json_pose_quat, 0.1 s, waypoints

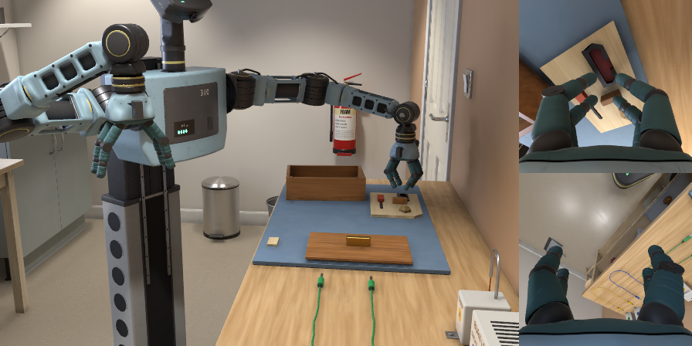R 364 -404 1134, 0 0 -100, 36 93 0, 112, tips 19 -66 131, 19 66 131, -19 66 131, -19 -66 131. L 452 568 893, 0 0 -100, 100 1 0, 24, tips 18 21 130, 19 -19 131, -19 -19 131, -19 19 131. Base. Camera 1220 -1093 1393, -61 75 -25, 78 63 -1
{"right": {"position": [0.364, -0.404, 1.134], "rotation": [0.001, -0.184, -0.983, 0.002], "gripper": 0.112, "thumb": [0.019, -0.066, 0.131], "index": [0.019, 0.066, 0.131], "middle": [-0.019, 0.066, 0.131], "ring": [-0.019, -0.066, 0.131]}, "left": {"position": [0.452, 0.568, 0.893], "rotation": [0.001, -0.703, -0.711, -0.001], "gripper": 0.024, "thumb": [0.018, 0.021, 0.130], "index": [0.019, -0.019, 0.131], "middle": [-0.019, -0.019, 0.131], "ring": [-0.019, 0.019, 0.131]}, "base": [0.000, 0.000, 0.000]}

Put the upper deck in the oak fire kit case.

{"right": {"rotation": [0.002, -0.177, -0.984, -0.002]}, "left": {"position": [0.458, 0.548, 0.893], "rotation": [0.001, -0.858, -0.514, 0.000], "gripper": 0.018, "thumb": [0.018, 0.019, 0.130], "index": [0.019, -0.017, 0.130], "middle": [-0.019, -0.017, 0.130], "ring": [-0.019, 0.017, 0.130]}}
